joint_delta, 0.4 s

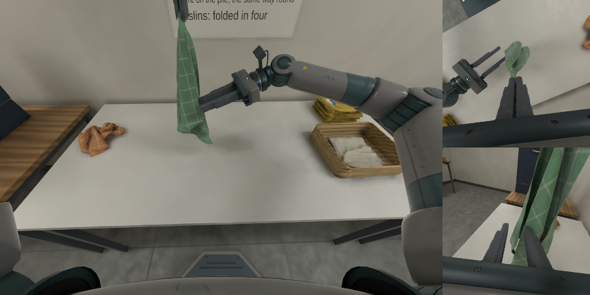R joints 88 37 -84 101 -33 44 -63, 560 56 300, -20 93 -31, 98 21 0, 33. L joints 130 14 -98 60 124 -111 -146, 620 94 518, 0 1 -100, 27 96 1, 2. Torso joints 655. Base. Head 0 49. Camera 134 -1 577, 66 0 -75, 0 -100 0

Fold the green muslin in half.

R503491489503500484498500 L500499500497500498498498 T499 B500500500 E500499
